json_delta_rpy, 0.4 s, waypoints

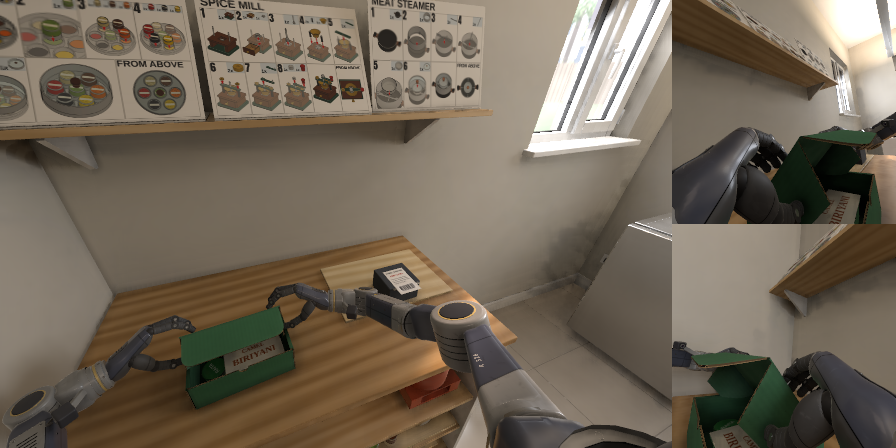R 631 -50 131, -4 87 -49, 57 42 71, 51, tips 15 14 124, 21 80 125, 4 79 125, -13 80 122, -28 82 109. L 611 169 135, 11 -87 -49, -62 32 -71, 51, tips 14 -14 124, 21 -80 125, 4 -79 126, -12 -80 122, -27 -82 109. Base. Camera 121 -30 673, 83 -29 -48, -33 -94 0

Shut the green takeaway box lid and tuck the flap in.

{"right": {"position": {"x": 0.0, "y": 0.6, "z": -0.6}, "grip": 0.50, "thumb": {"thumb_x": 1.0, "thumb_y": 1.0, "thumb_z": 0.5}, "index": {"index_x": -0.2, "index_y": -3.5, "index_z": -0.1}, "middle": {"middle_x": 0.0, "middle_y": 0.1, "middle_z": 0.0}, "little": {"little_x": -0.1, "little_y": 0.1, "little_z": 0.0}}, "left": {"position": {"x": -26.8, "y": 31.2, "z": 41.9}, "rotation": {"roll": 4.0, "pitch": 2.2, "yaw": 5.8}, "grip": 0.52, "thumb": {"thumb_x": 0.6, "thumb_y": -0.4, "thumb_z": -0.3}, "index": {"index_x": 0.0, "index_y": 0.2, "index_z": 0.0}, "ring": {"ring_x": 0.0, "ring_y": 0.9, "ring_z": 0.0}, "little": {"little_x": 0.0, "little_y": 0.1, "little_z": 0.0}}, "base": {"forward": 0.0, "left": -0.1, "turn_left": 0.0}}
